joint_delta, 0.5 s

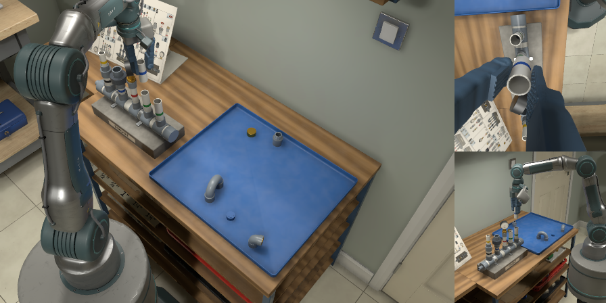R joints -30 13 91 0 77 -39, 469 247 341, 0 -1 -100, -93 37 0, 24. Torso joints 96. Base. Camera -138 -607 1209, 48 40 -78, 65 -76 1

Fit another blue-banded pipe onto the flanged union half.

R403624290505582586476 B500500500
